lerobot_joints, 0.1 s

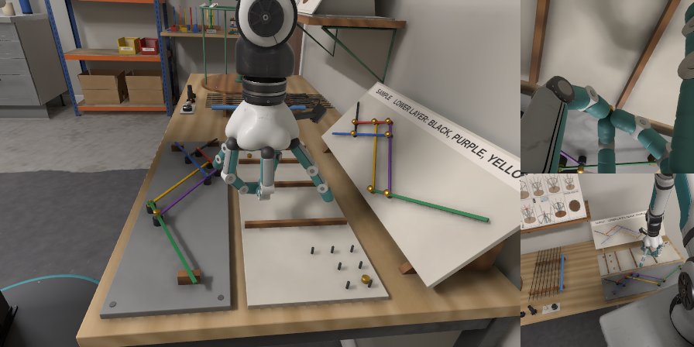R joints 22 55 97 0 28 114, 562 -199 52, 0 0 -100, -71 -71 0, 6, tips 0 -10 132, 102 -33 138, 7 9 133, -7 8 133, -104 -33 137. Torso joints 734. Camera 425 -589 320, 29 82 -49, 95 -31 4
{"j1.pos": 21.7, "j2.pos": 55.2, "j3.pos": 96.6, "j4.pos": -0.3, "j5.pos": 27.9, "j6.pos": 113.6, "grip.pos": 3, "thumb_x.pos": 0.0, "thumb_y.pos": -10.1, "thumb_z.pos": 132.4, "index_x.pos": 102.0, "index_y.pos": -32.7, "index_z.pos": 138.3, "middle_x.pos": 7.0, "middle_y.pos": 9.2, "middle_z.pos": 132.9, "ring_x.pos": -6.9, "ring_y.pos": 8.1, "ring_z.pos": 132.7, "little_x.pos": -103.5, "little_y.pos": -33.3, "little_z.pos": 137.2, "t1.pos": 733.8}

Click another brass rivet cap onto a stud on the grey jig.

{"j1.pos": 17.4, "j2.pos": 51.7, "j3.pos": 105.5, "j4.pos": -0.3, "j5.pos": 22.5, "j6.pos": 101.9, "grip.pos": 0, "thumb_x.pos": 0.0, "thumb_y.pos": -8.2, "thumb_z.pos": 131.1, "index_x.pos": 101.9, "index_y.pos": -32.5, "index_z.pos": 138.4, "middle_x.pos": 5.0, "middle_y.pos": 7.3, "middle_z.pos": 131.5, "ring_x.pos": -5.7, "ring_y.pos": 7.6, "ring_z.pos": 131.4, "little_x.pos": -103.3, "little_y.pos": -33.1, "little_z.pos": 137.4, "t1.pos": 733.8}
